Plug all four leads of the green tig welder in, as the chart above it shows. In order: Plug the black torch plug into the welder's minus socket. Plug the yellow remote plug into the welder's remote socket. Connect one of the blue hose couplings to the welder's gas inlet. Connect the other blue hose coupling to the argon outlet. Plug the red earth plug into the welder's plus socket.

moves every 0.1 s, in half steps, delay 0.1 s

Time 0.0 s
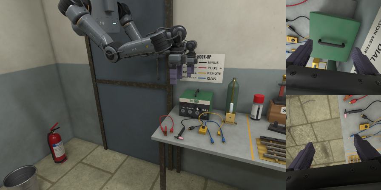C519 R538555450500600500546500589094e461518486 L585577563500600500546500589094e501529596

hold
B500497502
B501490507
B502481514
B503471522
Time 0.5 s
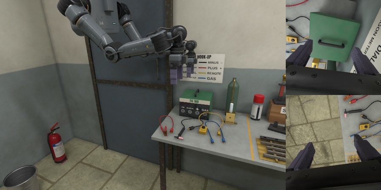C519 R539555449500600500544500590094e461518483 L584577563500600500544500590094e499529594

B504462528
B506454534
B507447539
B508442543
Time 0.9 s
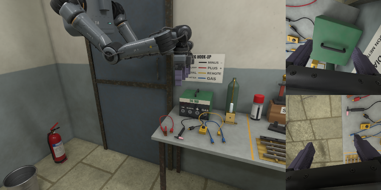C519 R542555443500600500536500593094e461518473 L578577561500600500536500593094e492529586

B508438546
B509435549
B509433550
B509433550
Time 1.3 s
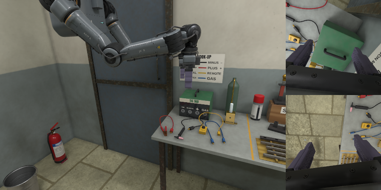C519 R550555434500600500520500598094e467518448 L566577556500600500520500598094e477529565

B509434549
B509437547
B508441544
B507446540
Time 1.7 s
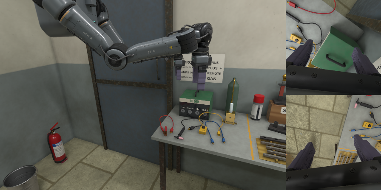C519 R559555426500600500506500600094e474518428 L557577549500600500506500600094e467529545

B506453535
B505461529
B503469523
B502478517
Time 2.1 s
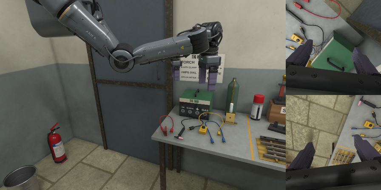C519 R565555422500600500497500600094e480518416 L552577544500600500497500600094e462529532

B501487510
B501496504
B501498506
B502496513
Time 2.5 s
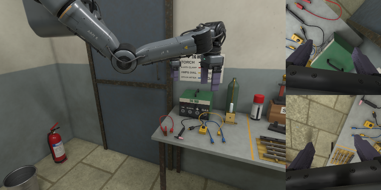C519 R567555423500600500494500600094e482518415 L551577544500600500494500600094e461529530

B504492522
B506489531
B507486539
B508484546
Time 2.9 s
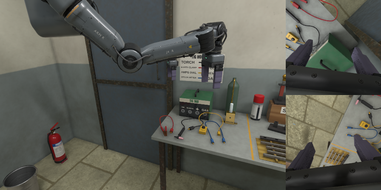C519 R572555432500600500485500599094e489518417 L545577552500600500485500599094e458529529

B509481552
B511479558
B512478564
B513476569
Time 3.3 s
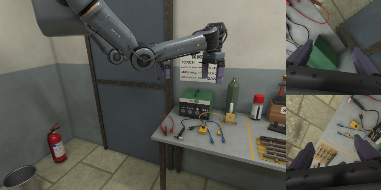C519 R580555452500600500468500595094e501518422 L533577565500600500468500595094e451529528

B514475573
B514474576
B515473579
B515472581
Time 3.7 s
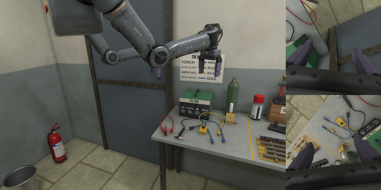C519 R585555480500600500447500585094e515518433 L513577579500600500447500585094e442529524

B516472582
B516472582
B516472581
B515473579
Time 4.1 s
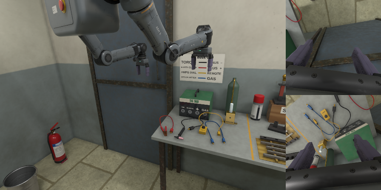C519 R584555511500600500428500569094e527518447 L489577589501600500428500569094e434529518

B514474577
B514475574
B513476570
B512477565
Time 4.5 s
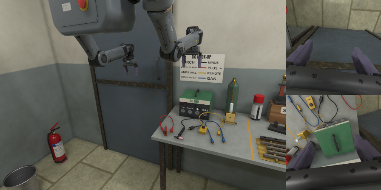C519 R575555538500600500414500551094e535518463 L465577592501600500414500551094e427529510

B511479559
B510482553
B508484546
B507486539
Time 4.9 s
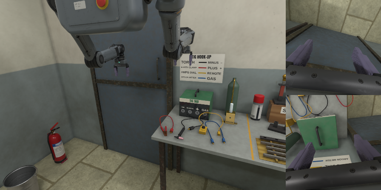C519 R566555556500600500407500536094e538518475 L448577591500600500407500536094e424529504

B505489532
B504492524
B503494516
B501497507
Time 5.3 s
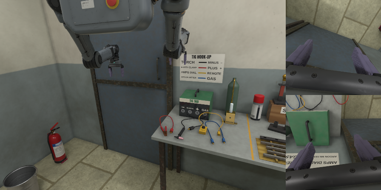C519 R560555563500600500404500529094e538518481 L440577590500600500404500529094e423529501

hold
hold
hold
hold
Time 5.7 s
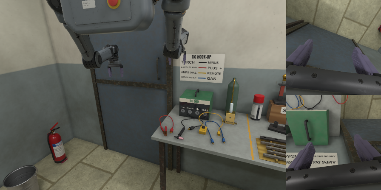C519 R560555563500600500404500529094e538518481 L440577590500600500404500529094e423529501

R500506500 L500504500
R500516500e500516500 L500516500e500516500
R500530500e499532502 L500530500e500534500
R498542499e500542500 L500542497e500544500
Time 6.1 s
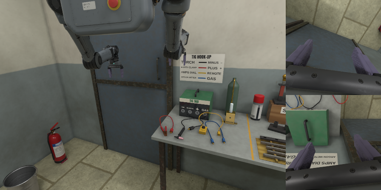C519 R560559563500600500404500529094e539522481 L440581590500600500404500528094e423532501

R500550500e502544497 L500550500e500542500
R500550500e504544498 L500552500e500542500
R501546498e501542498 L500546500e500542500
R500542500e500540500 L500542500e500542500
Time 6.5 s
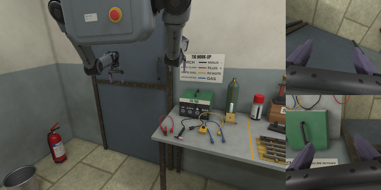C519 R560569563500600500404500529094e539531481 L440591590500600500404500528094e423542501

R500540500e500540500 L500540500e500542500
R500538500e500540500 L500538500e500542500
R500540500e500540500 L500540500e500540500
R500540500e500540500 L500540500e500540500
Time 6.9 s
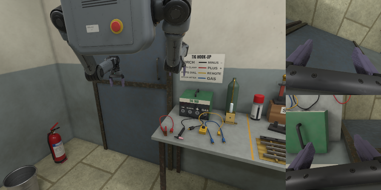C519 R560578563500600500404500529094e539540481 L440600590500600500404500529094e423551501

R500540500e500540500 L500538500e500540500
R500538500e500540500 L500538500e500540500
R500532500e499538502 L500532500e500540500
R500520500e495530504 L500520500e502532501
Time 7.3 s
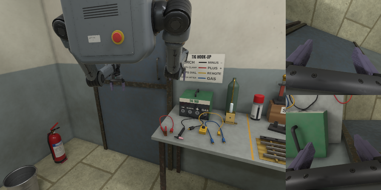C519 R560586563500600500404500529094e539549481 L440608589500600500404500528094e423559501

hold
hold
hold
hold
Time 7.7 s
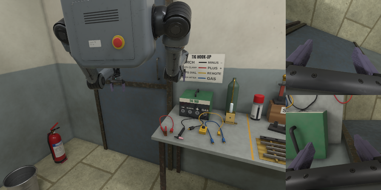C519 R560587564500600500404500529094e538550481 L440609590500600500404500529094e423561501

hold
R503504502504496495500
R508508506507492490496
R516514512512482484500
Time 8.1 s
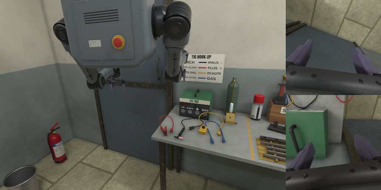C519 R561588564504600503403503526094e540551480 L440609590500600500404500529094e423561501

R520518517518472476492
R521518522524460473500
R518516523527448473487
R513510517525438476500
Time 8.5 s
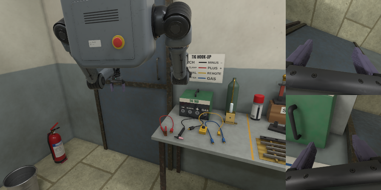C519 R565591569519595523402520499081e551555472 L440609590500600500404500529094e423561501

R507506507520432480494
R504498498515430483500
R504492488508428486494
R506488475501428491500e527498483
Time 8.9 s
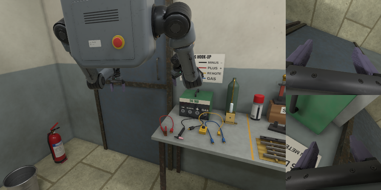C519 R566591568514589542419535453069e563557464 L440609589500600500404500529094e423561501

R509488464497432493494
R510492470495452496500
R505492484497472498500e517486510
R498484499500480497500e571458504
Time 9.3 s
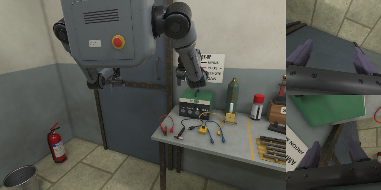C519 R567589562501590544444537426063e567555463 L440609589500600500404500529094e423561501

R503496485496482499500e616428493
R513506472492484501500e593438488
R509506474493484500500e547466490
R500500483496482499500e525480496
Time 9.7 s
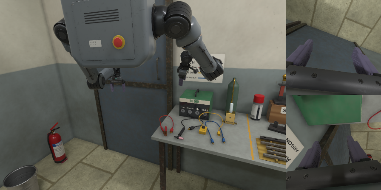C519 R568589558497592540455535418063e585544461 L440609589500600500404500529094e423561501

R504498478494478501493e526478494
R508502454489460502500e549456486
R510508428482442504487e568434478
R510524411479438509500e562436476
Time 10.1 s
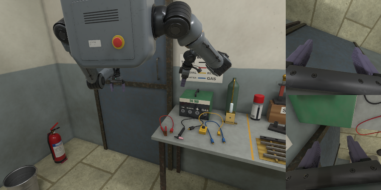C519 R569589551488594533475529408059e591539460 L440609590500600500404500529094e423561501

R505540408479440512493e546450477
R501558407479444515500e533462482
R503570411481450516496e523468489
R509578413483458513500e518470496
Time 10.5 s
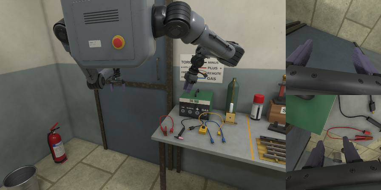C519 R570601529468595505520512403041e603526454 L440609589500600500404500529094e423561501

R515580415486464509497e514474498
R521578416485468507500e508480506
R528574421486472505500e503486510
R529562432489476502500e499492509
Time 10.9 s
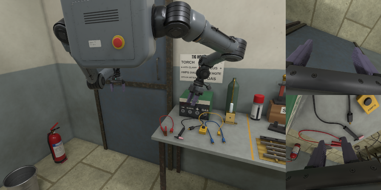C519 R575618510463592487543504410038e605521455 L440609590500600500404500529094e423561501

R526546444493482500500e500494507
R519530464496488499500
R514518478496494499497
R504508491
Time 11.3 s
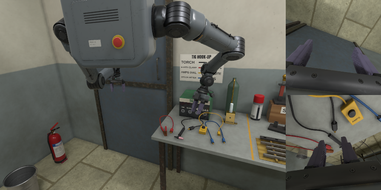C519 R579626501465591479552500415038e604521456 L440609589500600500404500529094e423561501

hold
R500500500
hold
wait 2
R497506498
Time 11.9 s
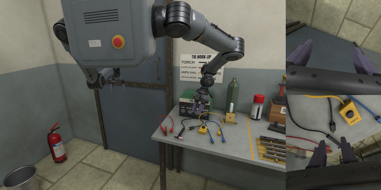C519 R579626501465591479552500415035e604521456 L440609590500600500404500529094e423561501

R492514494500504500500
R485530489500508500500
R481542486500508500500
R478556486500508500500
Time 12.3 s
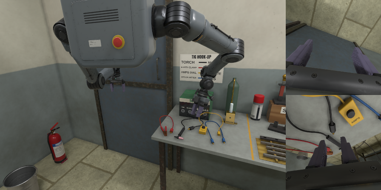C519 R577632499464591480548500412035e603524455 L440609589500600500404500529094e423561501

R478564489500508500500
R483564490500506500500
R490554493501504498500
R497538498
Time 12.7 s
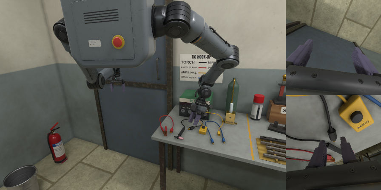C519 R573645497463591482544500410035e598531456 L440609590500600500404500528094e423561501

R500522500
R502510501
hold
hold
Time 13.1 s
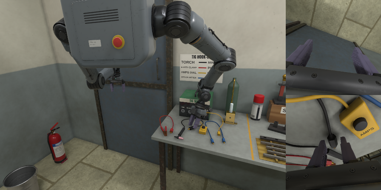C519 R573649497464591482544500410035e597533457 L440609590500600500404500529094e423561501

hold
R500502500
R500506500
R498510499
R500512500
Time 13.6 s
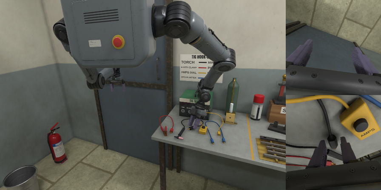C519 R573650497464591482544500410035e596534457 L440609590500600500404500529094e423561501

R500512500
R500510500
R500512500
R500512500
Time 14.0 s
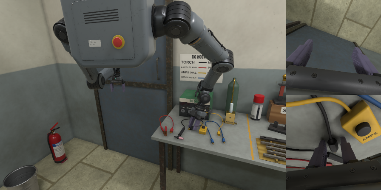C519 R573652497464591482544500410034e595535458 L440609590500600500404500529094e423561501

R500500500
hold
hold
hold
hold
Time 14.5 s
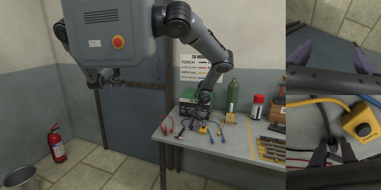C519 R573652497464591482544500410034e595535458 L440609590500600500404500528094e423561501

hold
R496498499
R494498498502500501465
R496498499
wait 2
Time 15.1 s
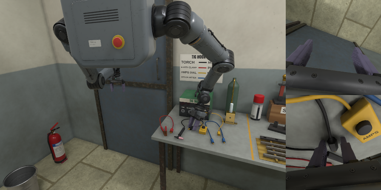C519 R572652497463591482544500410035e595535457 L440609589500600500404500529094e423561501

R500500500
hold
hold
hold
R500488500
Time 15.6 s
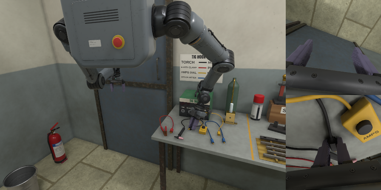C519 R572652497463591483544501410020e595535457 L440609590500600500404500529094e423561501

R500472500500504500500
R501448506500514500500
R499432509499526502500
R495428516499546502500
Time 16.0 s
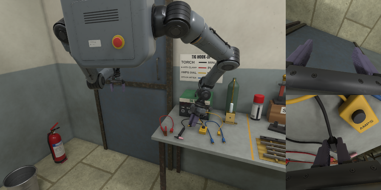C519 R572641498462591486534501406020e602530451 L440609590500600500404500529094e423561501

R492434521499566502500
R489450522500576500500
R488466521500578500500
R484478523500580500500
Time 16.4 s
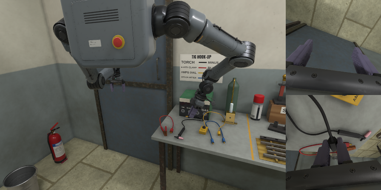C519 R570630502460591508481500402020e608525436 L440609589500600500404500529094e423561501

R482488524500580500500
R481496526500580500500
R480500528500580500500e498508476
R479504529500580500500
